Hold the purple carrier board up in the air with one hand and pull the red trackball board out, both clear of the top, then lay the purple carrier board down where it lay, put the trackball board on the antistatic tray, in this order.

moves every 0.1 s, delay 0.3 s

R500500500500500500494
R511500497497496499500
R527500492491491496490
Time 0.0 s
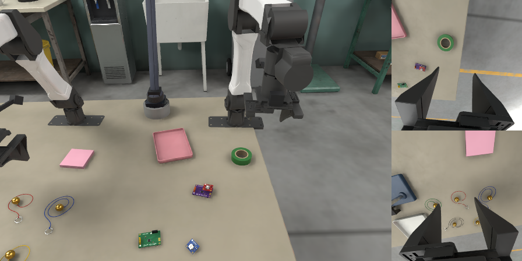C537 R383616374501600501600499496075 L545603396499600500600501496075

R546502490488484495500
R566504490485478493494
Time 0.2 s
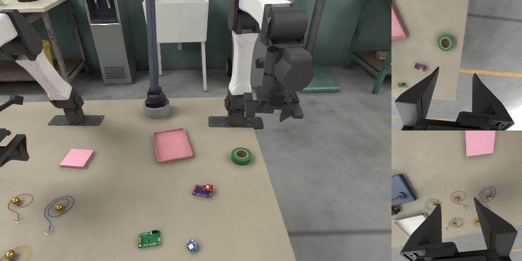C537 R383616374501600501600499496069 L545603396499600500600501496075

R580504492483473492500
R586504492483472491500
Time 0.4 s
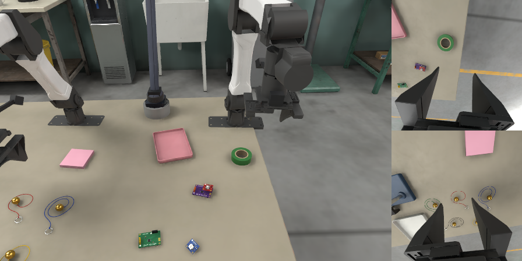C537 R385616373502600499600498499063 L545603396499600500600501496075

R587510494485471491500
R585518494488472491500
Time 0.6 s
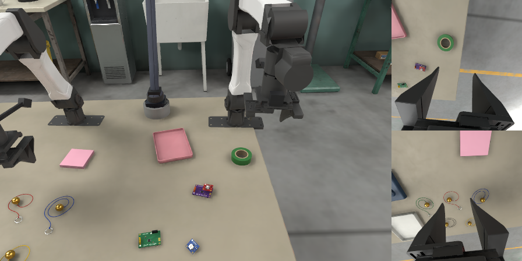C537 R395618373504600495599496510057 L545603396499600500600501496075

R585519493488472491500
R586514490486472491500
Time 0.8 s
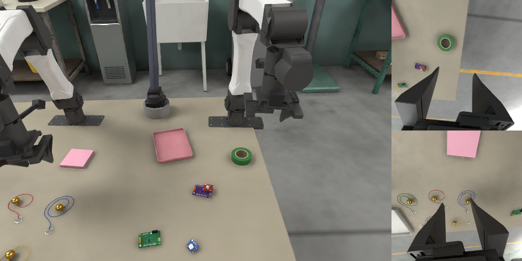C537 R406619372508599490597494523057 L545603396499600500600501496075

R588512490486471490500
R590514491486470490500
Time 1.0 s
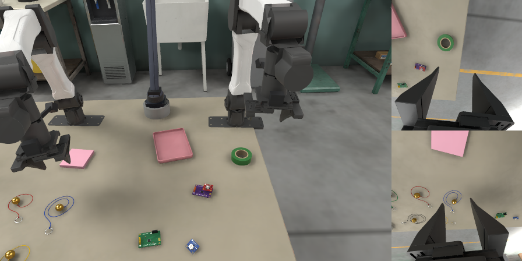C537 R417620372513598487593493535057 L545603396499600500600501496075

R591516493487470490500
R590514494487469490500
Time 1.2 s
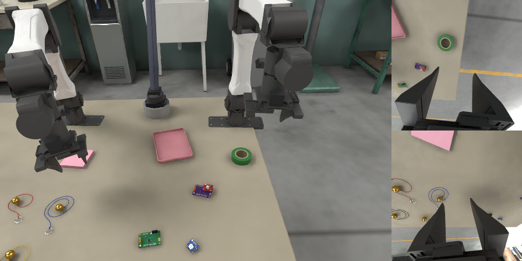C537 R428621372518597482588492546057 L545603396499600500600501496075

R590511493487469489500
R590508492487470489500
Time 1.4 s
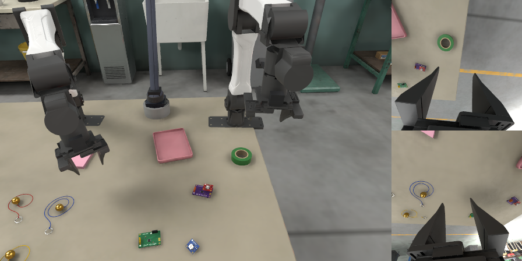C537 R438623372523595481582492557057 L545603396499600500600501496075

R590508493487470488500
R589510495488470488500
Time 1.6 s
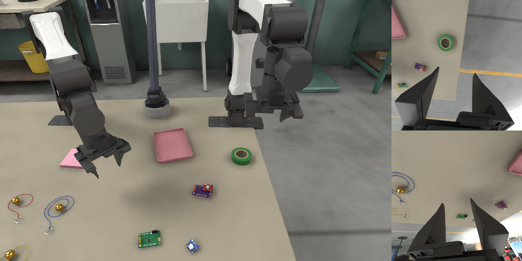C537 R449626372528594480573492568057 L545603396499600500600501496075

R588512498489469489500
R587513500490469489500
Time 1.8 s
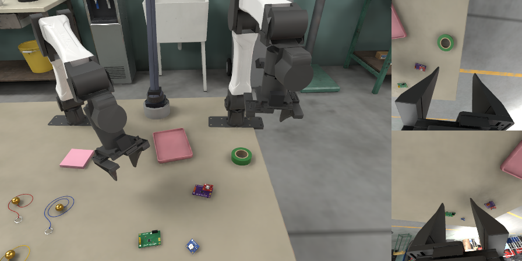C537 R460626372535592480564493576057 L545603396499600500600501496075

R584512500490471489500
R580511500491473489500
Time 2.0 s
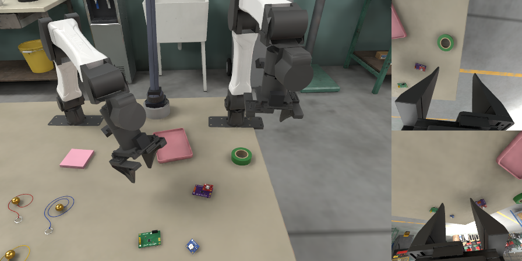C537 R471628372541589480554494584057 L545603396499600500600501496075

R569510501492477491500
R555508501494482492500
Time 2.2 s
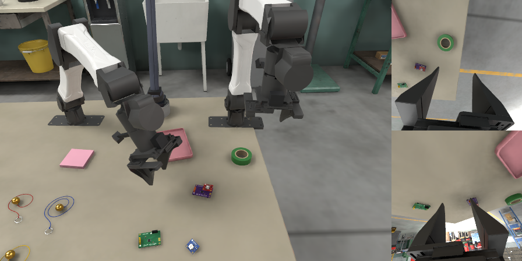C537 R481629372546587482543496590057 L545603396499600500600501496075

R539506501
R525505501497491496500
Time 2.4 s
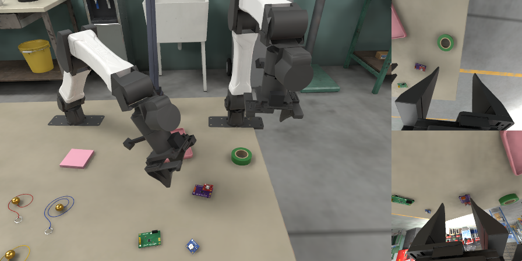C537 R490630372552584484534498594057 L545603396499600500600501496075

R515504500
hold
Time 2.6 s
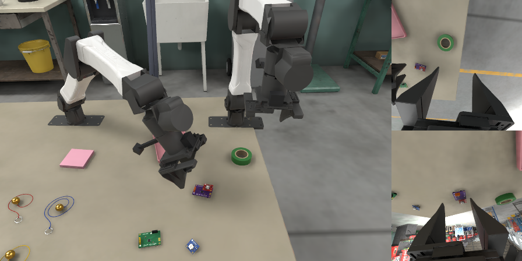C537 R497631372555582485527499596057 L545603396499600500600501496075

hold
R509511498499499499500
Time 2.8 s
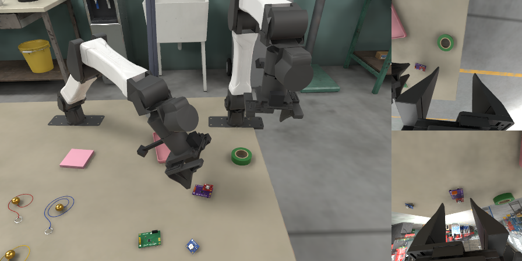C537 R498631372556582486525500597057 L545603396499600500600501496075

R509522498500502500500
R510531497500504500500
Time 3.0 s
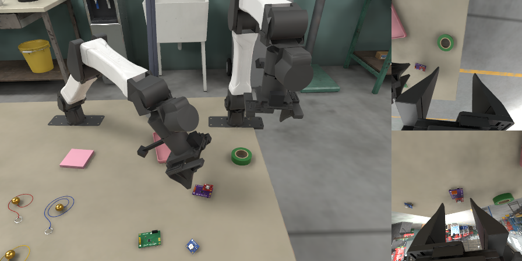C537 R498631372556582486525500597057 L545603396499600500600501496075

R510537498
R508539501501504501500
R504540503502503502500
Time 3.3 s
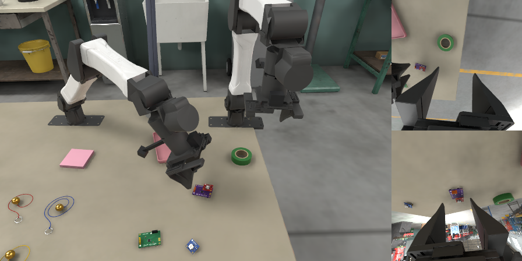C537 R499632372557581485525500597057 L545603396499600500600501496075

R502535504
R501529504502501502500
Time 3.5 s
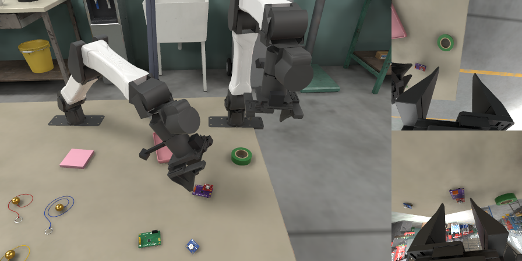C537 R500634371557581484526500597057 L545603396499600500600501496075

R501524503501501502500
hold
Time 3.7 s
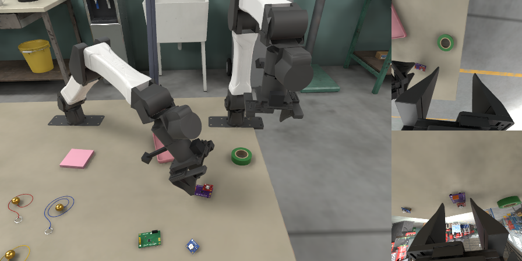C537 R500638371556581484527500596057 L545603396499600500600501496075

hold
R501518503501501502460
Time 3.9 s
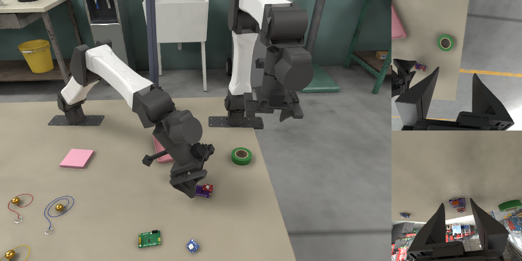C537 R500640372556581485527499596057 L545603396499600500600501496075

R501518503501501502460
R501518503501501502460
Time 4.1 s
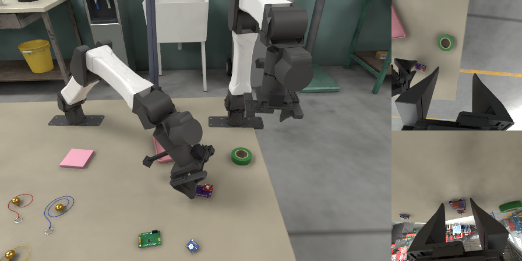C537 R500640372556581485527499596057 L545603396499600500600501496075

R500518503501501502466
L500500500500500500490
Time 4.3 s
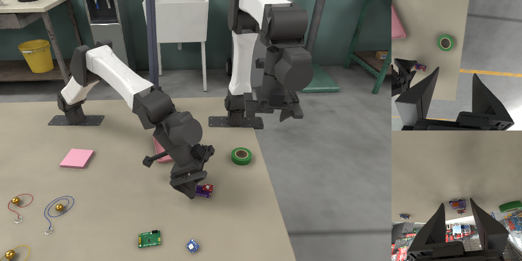C537 R500640372556581484527499596044 L545603396499600500600501496075

R500503502500501501500 L495503499501496503500
R502480500498501499500 L486508497502489507484
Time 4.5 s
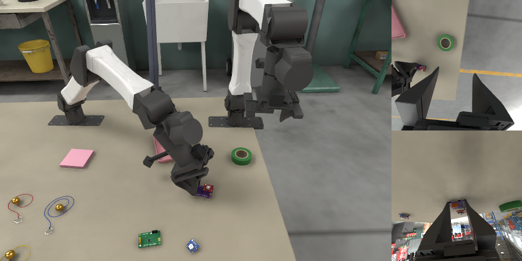C537 R501640371556581484528500596034 L545603396499600500600501496075

R502462503495502497500 L478512496504481511500
R502447509493502495500 L471515494505475514490
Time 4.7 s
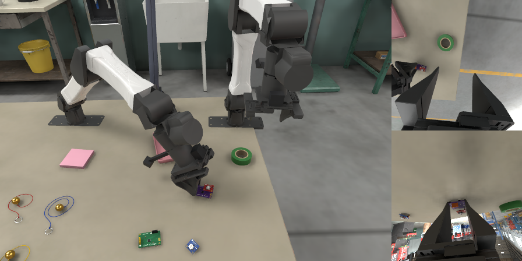C537 R501640371556581484528500596034 L545603396499600500600501496065

R500436520491501494500 L466518493507471516500
R495428534490500492500 L464518492508469516490
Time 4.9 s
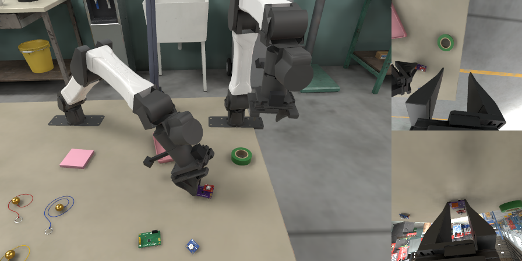C537 R501640371556581484528500596034 L544603396499600500600501501055

R493434541491499492500 L464515491509467516500
R493449539492498493500 L465513490510467516500
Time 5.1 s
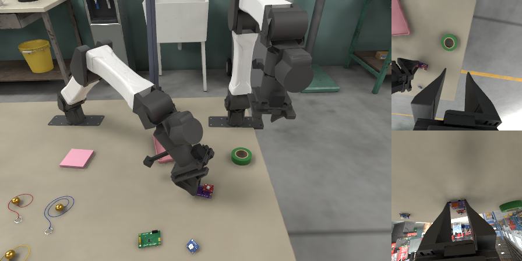C537 R501638371556581483528501596034 L541604395493600501599507507045

R496467528 L466511490511467516500
R498483515 L466509490512468516500
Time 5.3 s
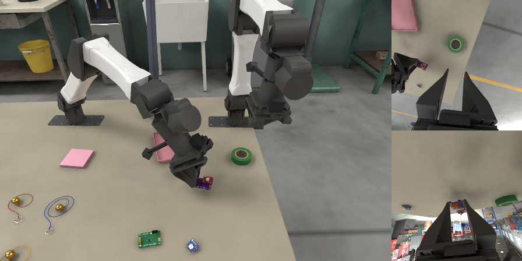C537 R500629376558579480528504596034 L537606395487599503597513519035

L467508490513468515500
L468507489513468515500
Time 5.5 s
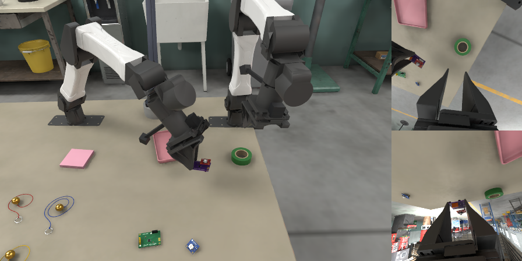C537 R499621382561576479526506596034 L533607394480598504593517532035

L470506488514468515500
L471505488515469515500
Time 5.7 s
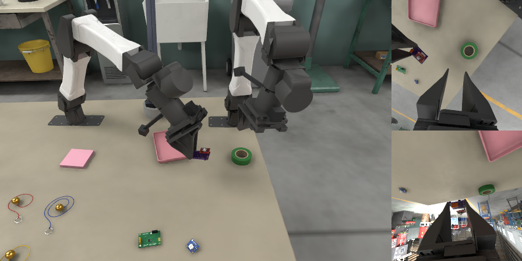C537 R498619385562576478525507596034 L529609393473596506586522546035

L472504487516469515500
L473503486517470514500
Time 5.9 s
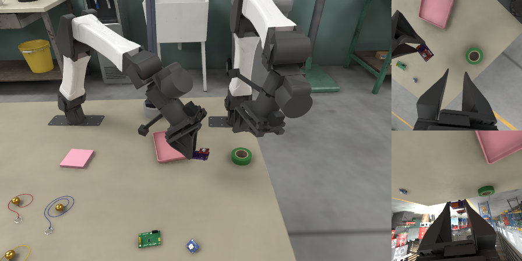C537 R498620385561576478526507596034 L526609392468595507581523554035

L475502485517470514500
L476502485518470514500
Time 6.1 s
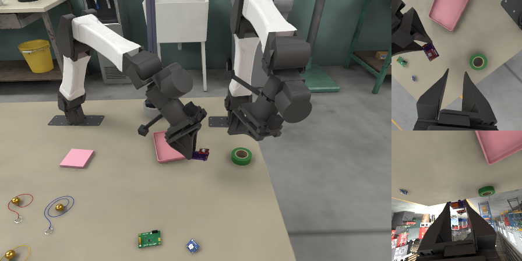C537 R498620385561576478526507596034 L523609391462592508573524565035

L478502485518471514500
L479502485519472513500
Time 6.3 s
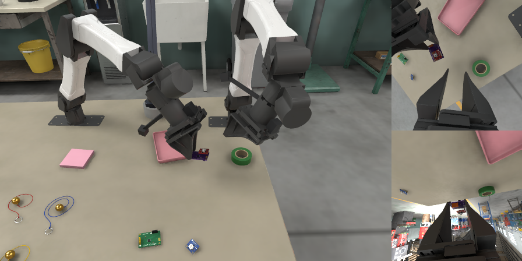C537 R498620385561576478526507596034 L519610389455589509561523576035

L482502486519474512500
L484503487518476511500
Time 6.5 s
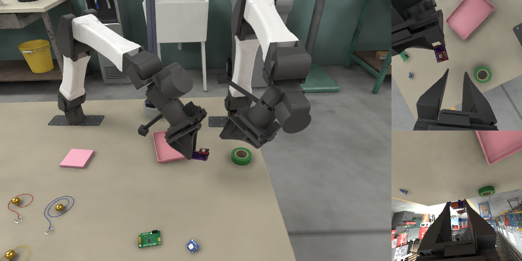C537 R498620385561576478526507596034 L517609388452587510554521582035

L487503489515480510500
L490504491513484508500
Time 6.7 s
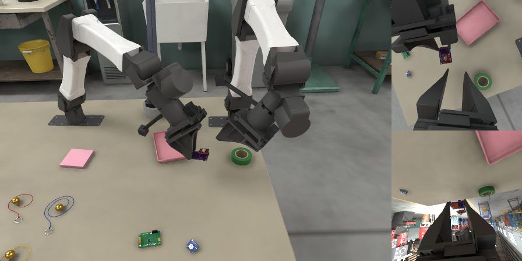C537 R498620385561576478526507596034 L514610387446584510544517588035

hold
hold
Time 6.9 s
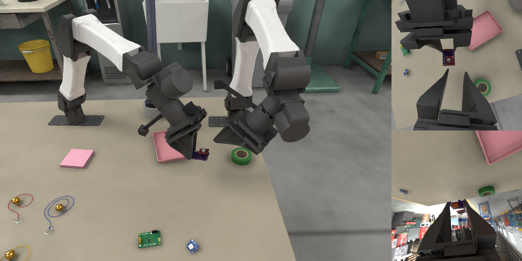C537 R498620385561576478526507596034 L512610385442581511535513593035

hold
hold
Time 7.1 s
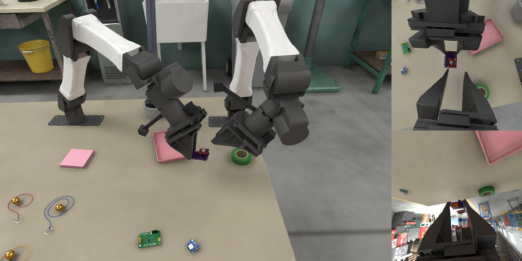C537 R498620385561576478526507596034 L511610385440579511529509595035

L498504497503496503500
L494508495504495505500
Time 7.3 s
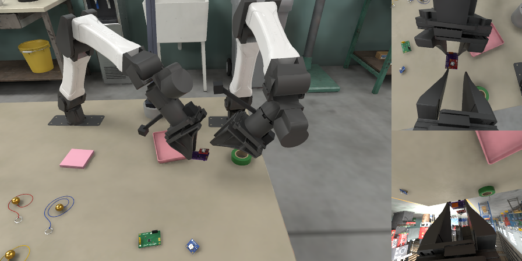C537 R498620385561576478526507596034 L510610384438578511526507596035

L489513492506494506500
L486518492508492507500
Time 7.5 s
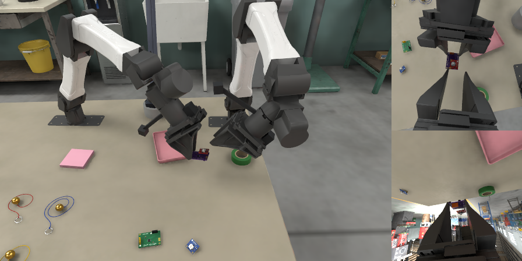C537 R498620385561576478526507596034 L510610384438578511526507596035

L483523492509492508500
L483523495508493507500
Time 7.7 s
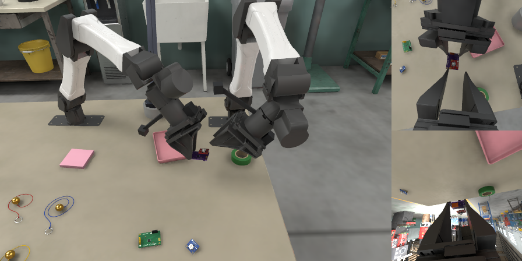C537 R498620385561576478526507596034 L510610383437577511524506597035

L482521497506495506500
L483514499
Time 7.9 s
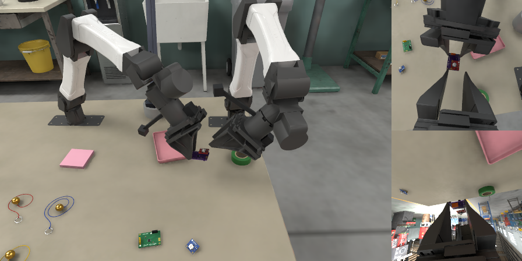C537 R498620385561576478526507596034 L509612383435576511522504598035

L485508500500498503500
L487505501
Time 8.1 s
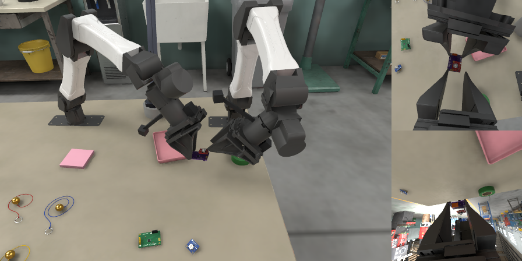C537 R498620385561576478526507596034 L507615382433574512519501598035

L489503502
hold
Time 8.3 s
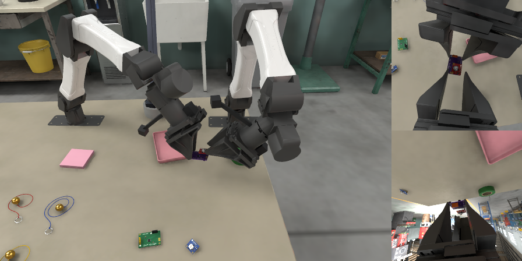C537 R498620385561576478526507596034 L505616383432573513518500598035

hold
hold
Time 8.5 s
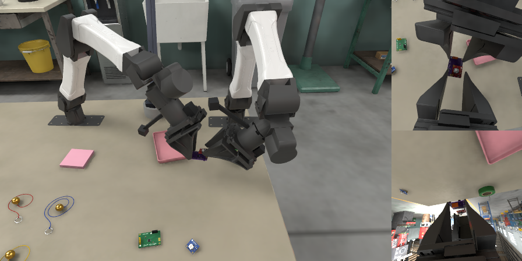C537 R498620385561576478526507596034 L504618383432572513518499598035

hold
L496496501499500502465
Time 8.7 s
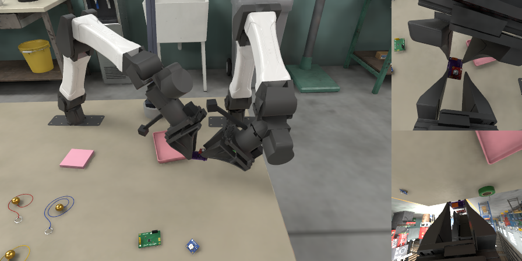C537 R498620385561576478526507596034 L503619383432572513518499598035

hold
hold
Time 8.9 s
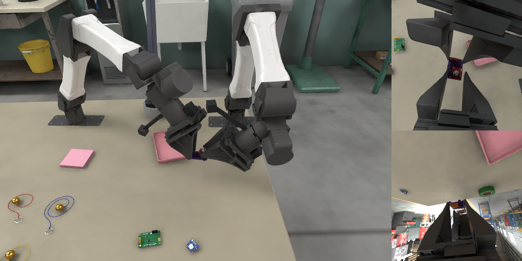C537 R498620385561576478526507596034 L503619383432572513517499598035

hold
R501493501 L496494501
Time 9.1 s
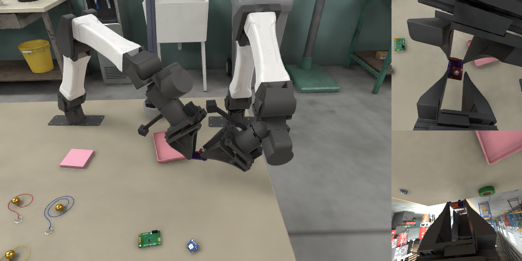C537 R498620385561576478526507596034 L503619383432572513517499599021

R498499502500500500500 L495486500498499503500
R493507504502500503500 L494477499498499505500
R488517507504500507500 L492470499498498507500
R482526510506501511500 L490463499499497509500
R477534512508501514500 L488458499499497511500
R473541515509501517500 L486453499499496513500
R472542515 L486454499
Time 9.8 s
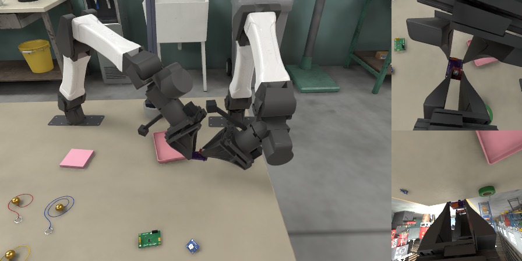C537 R498620385561576478526507596034 L503618383432572513517499599021

R472542515 L486456499
hold
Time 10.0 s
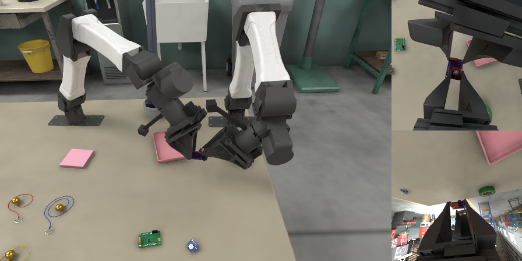C537 R498620385561576478526507596034 L503617383432572513517499599021

hold
R492516503502501505500 L511502505501503498500
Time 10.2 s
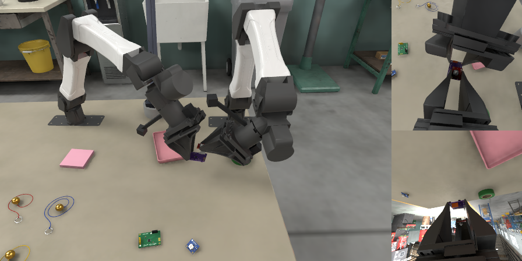C537 R494625386556581481526505596034 L502611383427567511515501599021

R496512501 L526515511502506492500
R496512502502500504500 L535518521502507488500
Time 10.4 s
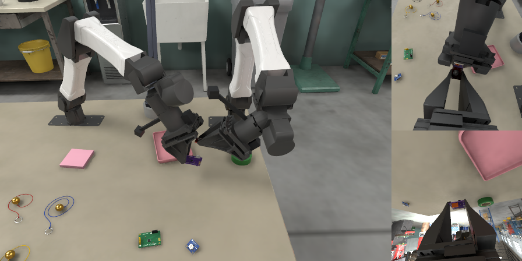C537 R492627388552583483526504597034 L501609383425566510514501599021

R497513502503499504500 L538518530503508486500
R506511489503499501500 L532515532503507486500
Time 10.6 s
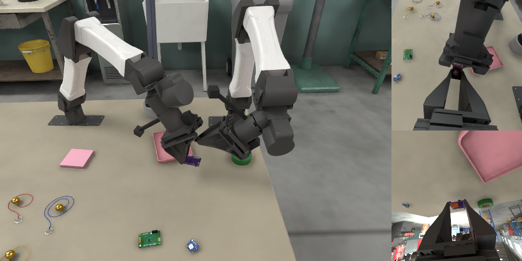C537 R492627388552583483526504597034 L501609383425566511515500599021

R517511472504498498500 L521509533503507489500
R527514456503499495500 L512505529
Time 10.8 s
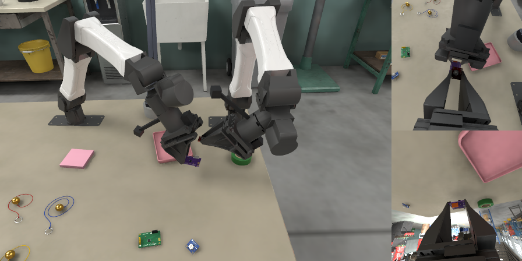C537 R492627388552584483526504597034 L506611385429569512516500599021

R531518444501499492500 L507500521501505494500
R525527447501500493500 L505499513
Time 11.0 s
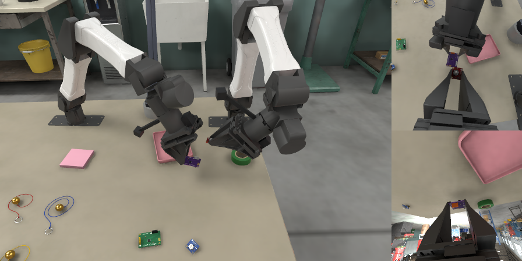C537 R493629387551584484526503597034 L510613388433572515518497598021

R515537461501500496500
R506545481503499500500
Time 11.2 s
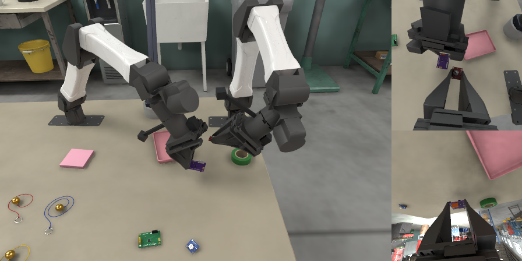C537 R498629380555582484526502597034 L511614391435574517521496598021

R500547496504498502500
R499538502
